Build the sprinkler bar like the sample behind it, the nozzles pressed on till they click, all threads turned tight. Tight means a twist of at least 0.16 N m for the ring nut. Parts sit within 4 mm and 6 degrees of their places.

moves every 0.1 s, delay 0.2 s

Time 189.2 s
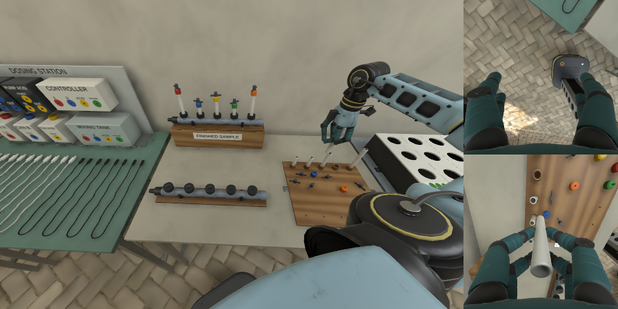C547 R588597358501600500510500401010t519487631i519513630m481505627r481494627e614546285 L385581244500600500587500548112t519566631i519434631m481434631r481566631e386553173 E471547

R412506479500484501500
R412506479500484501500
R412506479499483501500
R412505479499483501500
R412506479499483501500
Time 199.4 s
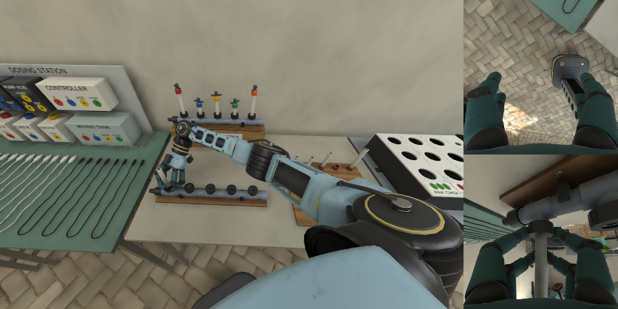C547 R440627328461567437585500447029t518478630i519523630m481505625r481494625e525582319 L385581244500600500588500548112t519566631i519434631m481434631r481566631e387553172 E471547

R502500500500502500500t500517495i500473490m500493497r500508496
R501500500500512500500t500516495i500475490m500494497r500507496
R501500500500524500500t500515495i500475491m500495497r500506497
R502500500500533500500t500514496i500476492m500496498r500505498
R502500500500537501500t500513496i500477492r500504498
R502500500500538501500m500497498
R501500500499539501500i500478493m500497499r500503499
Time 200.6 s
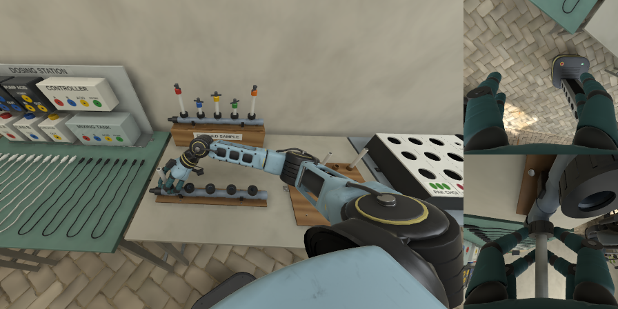C547 R439627330430568479529500404030t518477631i519524631m481507626r481493626e551592320 L385581244500600500587500548112t519566631i519434631m481434631r481566631e387553173 E471547

R501500500500528501500i499482494m500500501r500500499
R501500500500528501500t501511497i499483495m500501500r500499500
R501499501500527501500t501511497i499485496m500501500
R501499501500524501500t501511497i499485496r500499501
R501499501500520501500i499486496
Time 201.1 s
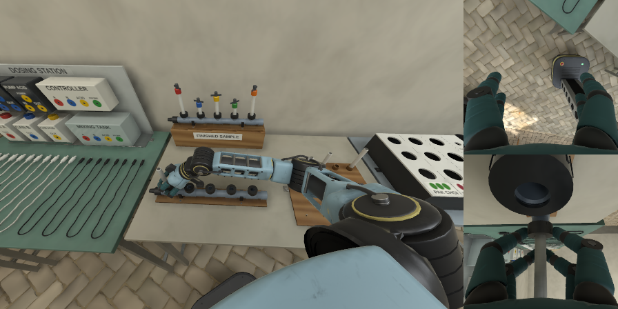C547 R439627330427567509489501401030t518476631i519522630m481507627r481492626e555596317 L385581244500600500588500548112t519566631i519434631m481434631r481566631e387553173 E471547

R501499501500514501500i499485496
Ri499485496r500501500
Ri499485496
Ri498485496r500500499
Ri498485496
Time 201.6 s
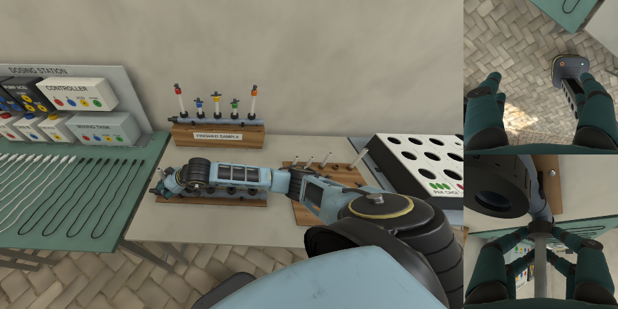C547 R439627331430567526466500406031t518476631i519523630m481508627r481492627e554600313 L385581244500600500587500548112t519566631i519434631m481434631r481566631e387553173 E471547

Ri498485496m500501500r500499500
R500500501500502500500i498485496m500499500
R500500501500506500500t501512496i498483496r500501500
R500500501500510500500t501513496i498483495m500498499r500502499
R500499501500510500500i498483495
Rt500511497i498483495r500501500
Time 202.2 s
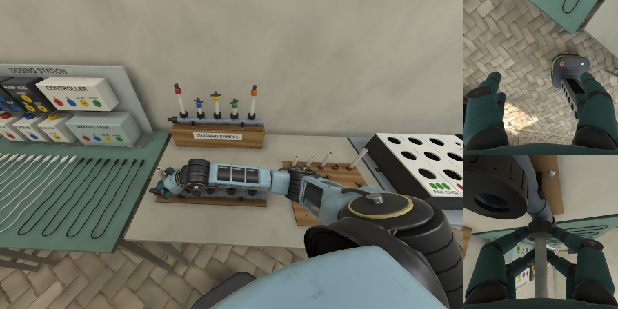C547 R439627331431567527463500407031t518476631i519523630m481508627r481492627e553601312 L385581244500600500588500548112t519566631i519434631m481434631r481566631e386553173 E471547

Ri498483495
Ri498484495m500500501
Ri498484496
Ri498484496
R499500501501502501500t500510497i498485496m500501500r500499500
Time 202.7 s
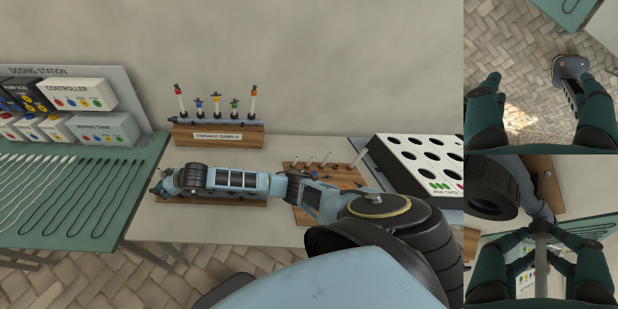C547 R439627331434567533456500410030t519477631i519523630m481508627r481492627e551603311 L385581244500600500587500548112t519566631i519434631m481434631r481566631e386553173 E471547

R499500501501506501500i498486496e495501499
R499500501500510500500t500509497i498486496m500502500r500498500e492495505
R499500502500510500500i498486496m500501500
Rt500511496i498485496m500499499r500501499
Rt500514495i498481494m500495497r500506498e497496503
Rt500516495i498478493m500492496r500508497
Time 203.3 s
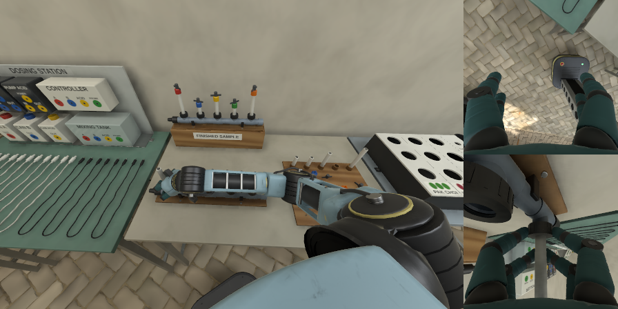C547 R439627331437567538448500414030t518476631i519522630m481509627r481491627e550602312 L385581244500600500587500548112t519566631i519434631m481434631r481566631e386553173 E471547

Rt501517494i498477492m500492496r500508496
Ri498477492m500494497r500506497
R501500500500500500500t501516495i497478493m500495498r500505498
Ri497478493
Ri497478493
Ri497478493
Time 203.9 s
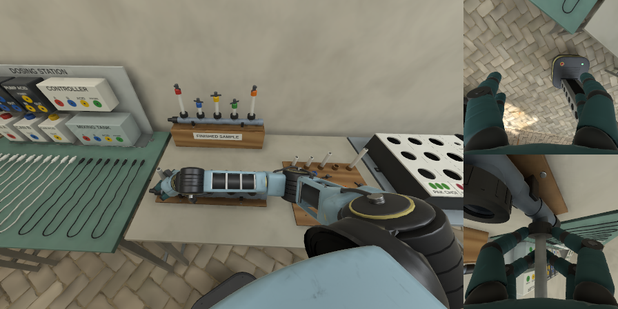C547 R440628331437568539447500415029t519477631i519522630m481506626r481494626e550601313 L385581244500600500588500548112t519566631i519434631m481434631r481566631e386553173 E471547

R501499499500500500500i497478493
Ri497478493
Ri497479493
Ri497479493
R501499499500500500500i497479493
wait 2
Rr500504497
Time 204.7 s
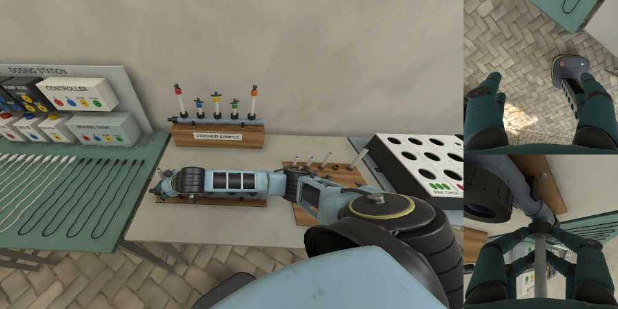C547 R440628330437568538449500414029t519477631i519522630m481506626r481494626e551601312 L385581244500600500587500548112t519566631i519434631m481434631r481566631e387553173 E471547

hold
Rt500509498i500488497m500498499r500502499
Rt500501500i500499500m500501500r500499500
Rt500498500i500502500m500504500r500497501
R501500500t500497500i500504500m500505501r500495501
Rt500492499i500510500m500516502r500485502
Rt500491500i500511501m500518504r500481504
Rt500496500i500505501m500517504r500483504
Rt500501500
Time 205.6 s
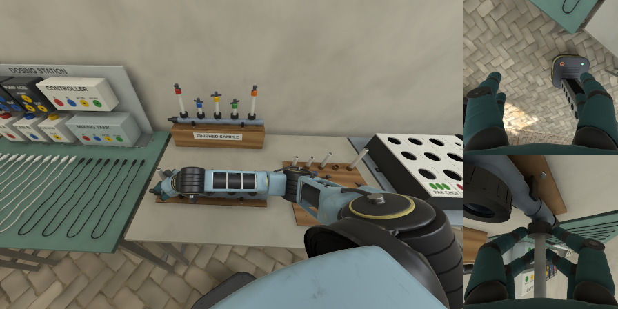C547 R440628330437568538449500414039t519472631i519526630m481513627r481487627e551601312 L385581244500600500587500548112t519566631i519434631m481434631r481566631e387553173 E471547

Rt500502500m500506501r500494501
hold
Rm500502500r500498500
Rr500498500
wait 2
R504494499501502501500
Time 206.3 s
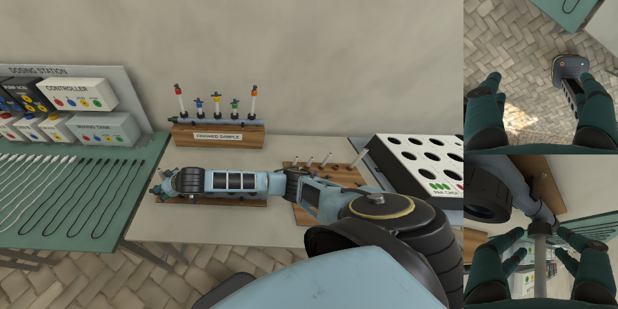C547 R440628330437568538448500414047t519468631i519531631m481531631r481469631e551601312 L385581244500600500588500548112t519566631i519434631m481434631r481566631e387553173 E471547

R508489497
R520478491
R532469486
R551465487498498497500
R567467494496495494500t500505500i500495500m500496501r500504501e555474510
R578475505495493490500e568462510
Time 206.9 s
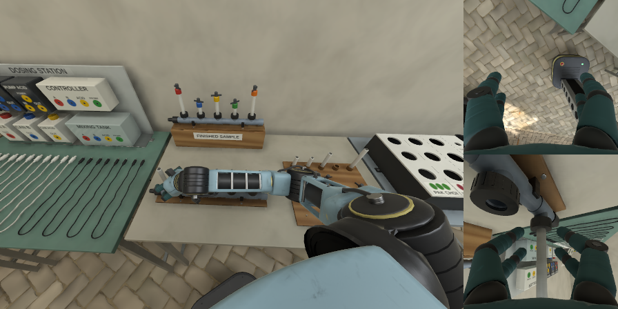C547 R445622328437567539447500415047t519468631i519531631m481531631r481469631e554600313 L385581244500600500588500548112t519566631i519434631m481434631r481566631e387553173 E471547

R583484514494491487500t500505500i500495500m500495500r500505500
R585492522493490485500t500505500i500494500m500495500r500506500
R585497527492489484500t500502500i500498500m500498500r500503500
R584500530492489483500t500507498i500489497m500488497r500512497
R584501531493489483500t500502500i500498500m500497500r500503500
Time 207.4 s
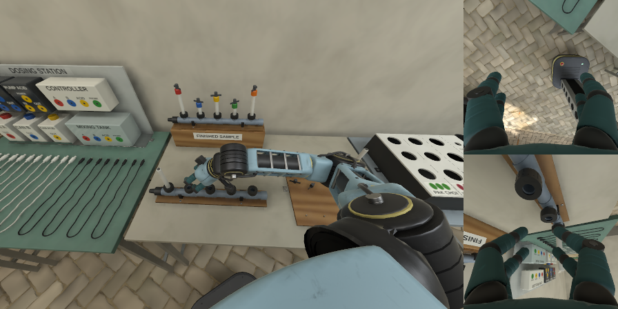C547 R473614330443577530455501411035t519475631i519526631m481526631r481474631e579587315 L385581244500600500588500548112t519566631i519434631m481434631r481566631e387553172 E471547

R584502532493488482500t500508498i500488497m500489497r500511497
R584502532494488482500t500499501i500502501m500503501r500498501
R583502533494488481500
R583502533495488481500
R584503532495488481500
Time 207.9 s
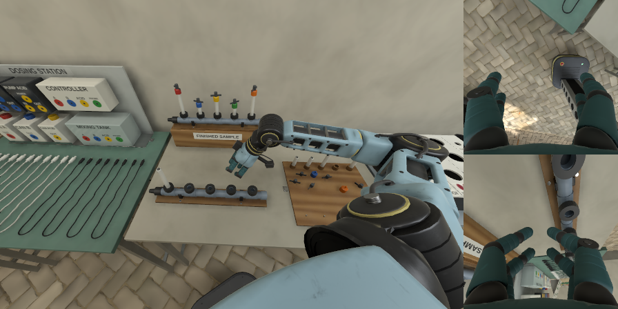C547 R506615342460591514469501405019t519481630i519517630m481517630r481483630e600565308 L385581244500600500587500548112t519566631i519434631m481434631r481566631e386553173 E471547

R584503532496489482500
R584503532497489482500r500499500
R583504531498490483500
R578505529499491485500
R571507526499492487500
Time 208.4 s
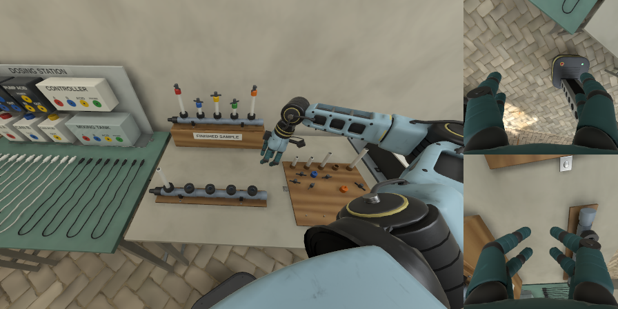C547 R536617353480598504484501401027t519478631i519521631m481522631r481479631e606554302 L385581244500600500587500548112t519566631i519434631m481434631r481566631e386553173 E471547

R555509520500494490500
R540511514500496493500
R523509507
R512505503
hold
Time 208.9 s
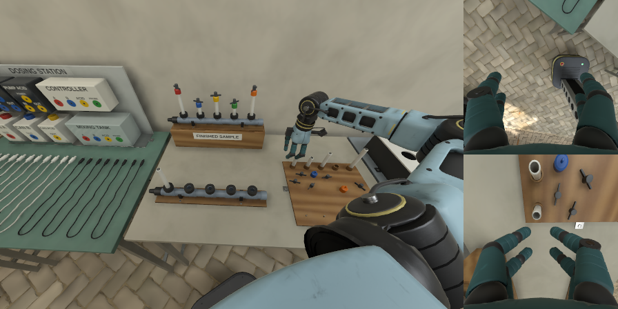C547 R565620364497600501496501400027t519478631i519521631m481522631r481478631e607551301 L385581244500600500587500548112t519566631i519434631m481434631r481566631e386553172 E471547

hold
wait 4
R499499499
R498499499
hold
hold
